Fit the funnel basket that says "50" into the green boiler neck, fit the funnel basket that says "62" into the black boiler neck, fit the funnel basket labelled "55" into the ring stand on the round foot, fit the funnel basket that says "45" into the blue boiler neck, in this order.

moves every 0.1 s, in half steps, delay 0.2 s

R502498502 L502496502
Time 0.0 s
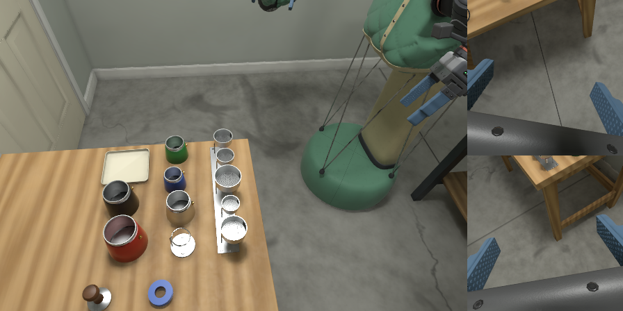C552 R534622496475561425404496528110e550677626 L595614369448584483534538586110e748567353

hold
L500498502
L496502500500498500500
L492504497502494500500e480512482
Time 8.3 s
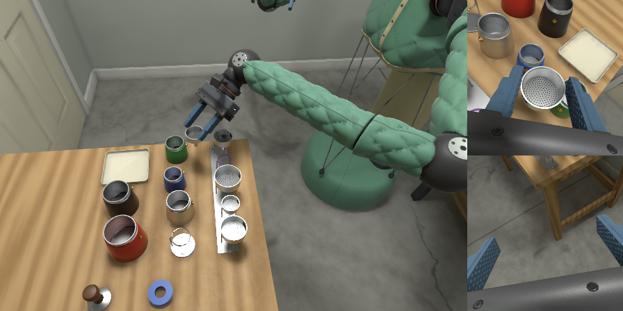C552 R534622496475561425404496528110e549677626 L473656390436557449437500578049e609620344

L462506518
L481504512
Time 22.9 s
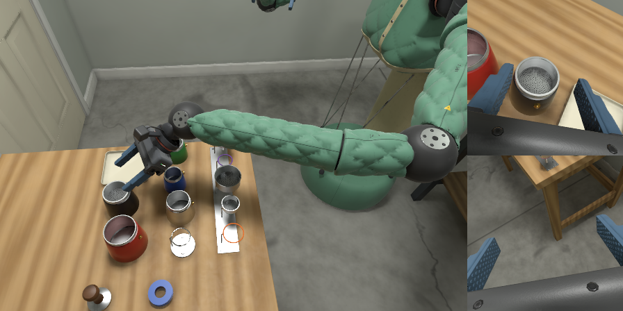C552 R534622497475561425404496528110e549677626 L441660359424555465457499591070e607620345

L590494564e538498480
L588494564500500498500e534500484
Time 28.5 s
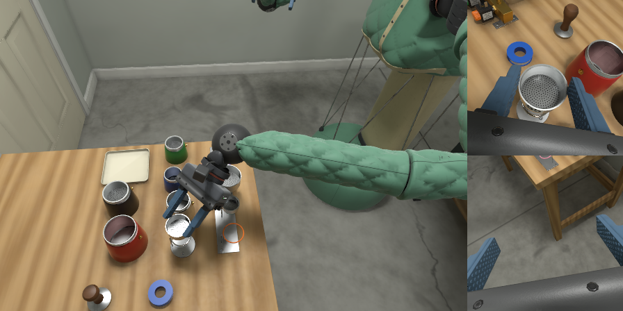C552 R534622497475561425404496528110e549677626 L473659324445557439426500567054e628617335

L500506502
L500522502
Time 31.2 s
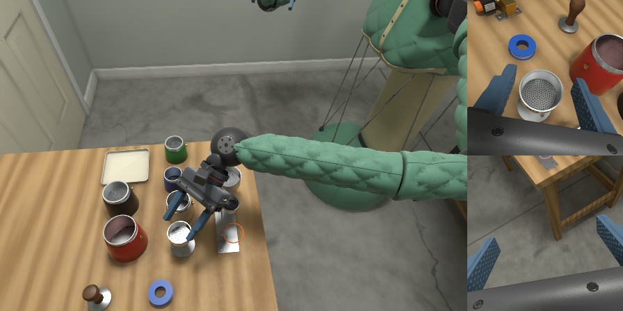C552 R534622497475561425404496528110e550677626 L476662326450558436421500562063e628618335

L568486556502466498500
L572488560502466498500e483502506
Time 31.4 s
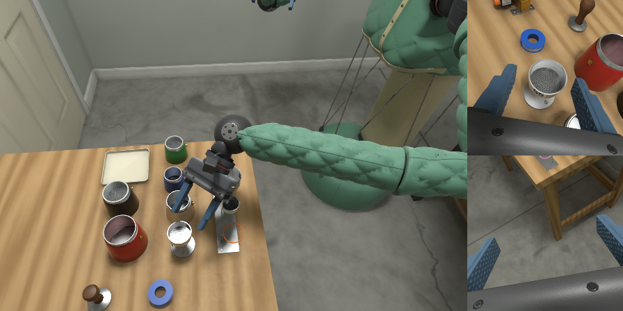C552 R534622497475561425404496528110e550677626 L482660331458559432415500552057e628618335

L572490562504466496500
L564490555504468496500
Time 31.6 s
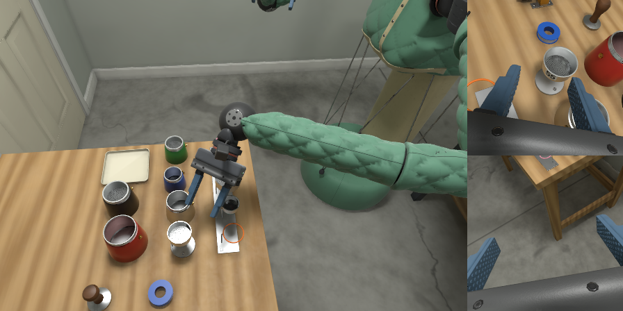C552 R534622496475561425404496528110e550677626 L488660336465560428410500544055e628619335

L557494549504472498500
L546502539502480498500
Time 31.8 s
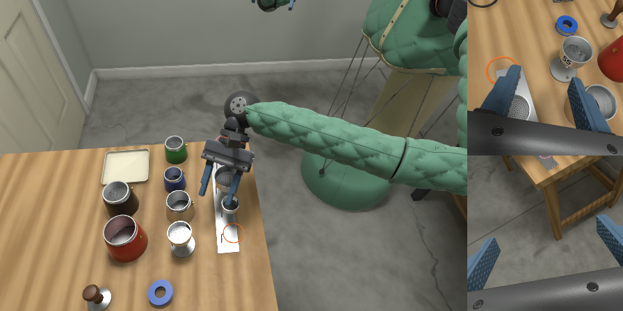C552 R534622497475561425404496528110e549677626 L497659343476562425405500530055e627618335

L533508530500490498500
L518506518
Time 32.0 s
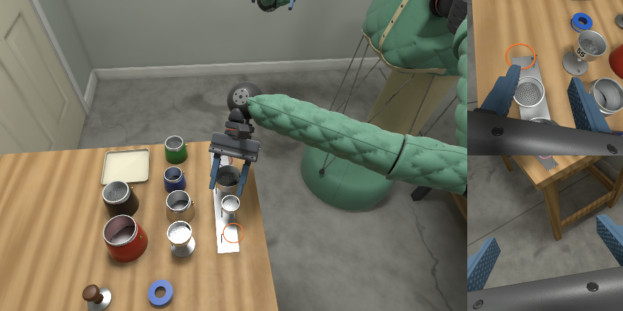C552 R534622497475561425404496528110e549677626 L502659347482563424403500523055e627619335

L509500507
hold
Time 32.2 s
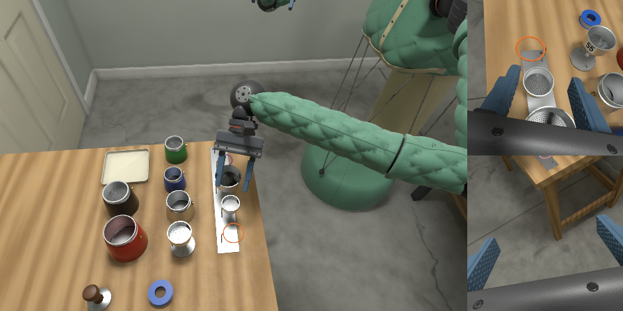C552 R534622496475561425404496528110e549677626 L504660349483563424402500521055e627620335

hold
L497510490
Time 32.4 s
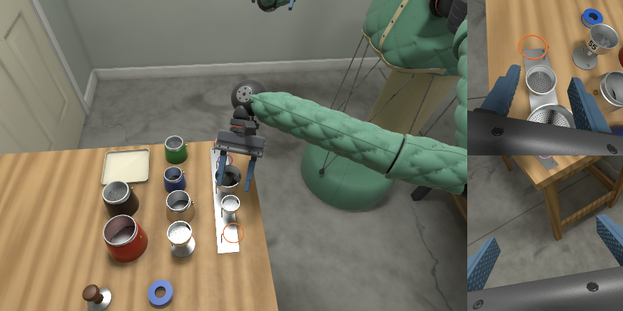C552 R534622496475561425404496528110e549677626 L505660349483563424402500521055e627620335

L496524479
L496532477
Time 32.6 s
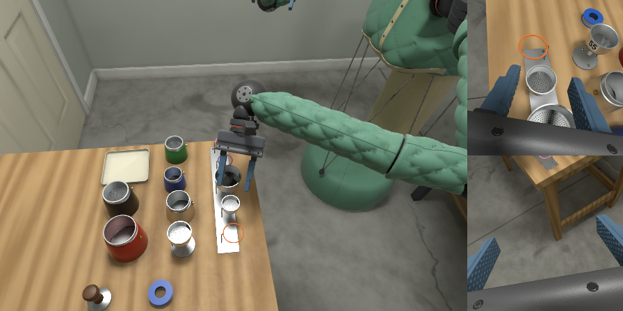C552 R534622497475561425404496528110e549677626 L504661348484563424402500521055e627620335

L498528482
L499526488
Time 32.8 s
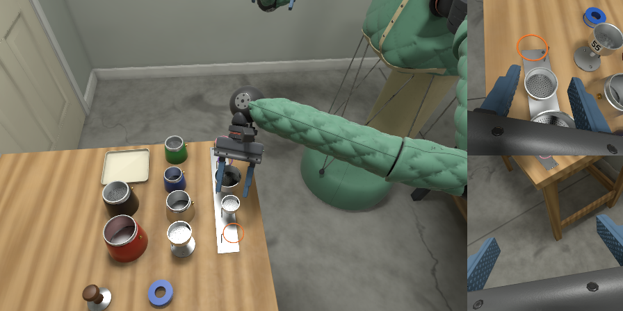C552 R534622496475561425404496528110e549677626 L504665345484563424402500521055e628621335

L501520494
L500510500
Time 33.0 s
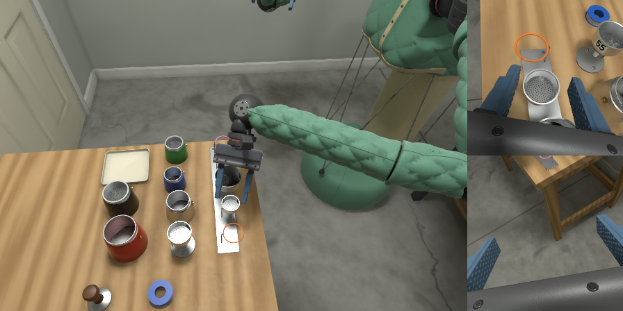C552 R534622496475561425404496528110e549677626 L503668344484563424402500521055e628622335

hold
hold
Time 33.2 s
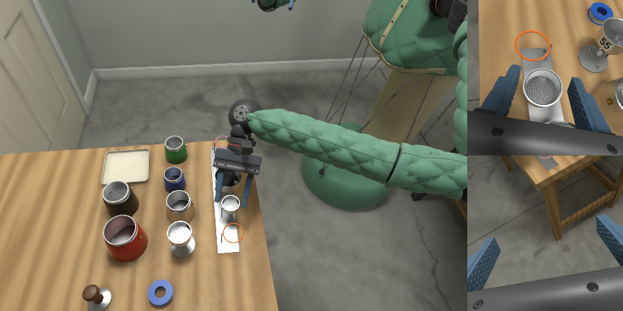C552 R534622496475561425404496528110e549677626 L503670343484563424402500521055e628623336

L502496502500500500486
hold
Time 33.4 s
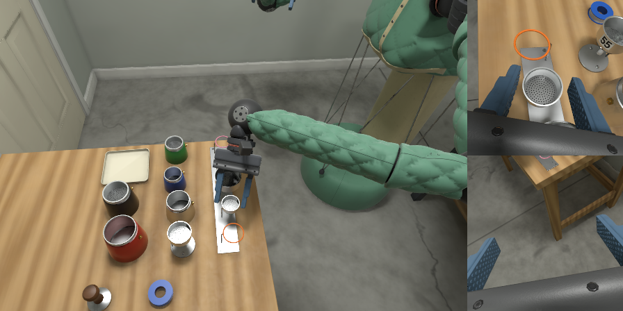C552 R534622497475561425404496528110e549677626 L503670343484563424402500521055e628623336

hold
hold
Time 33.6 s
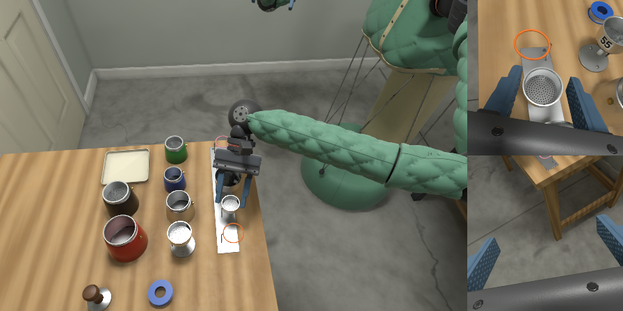C552 R534622496475561425404496528110e549677626 L503670343484563424402500521044e628623336

hold
L504494502500500500496
hold
L502496502
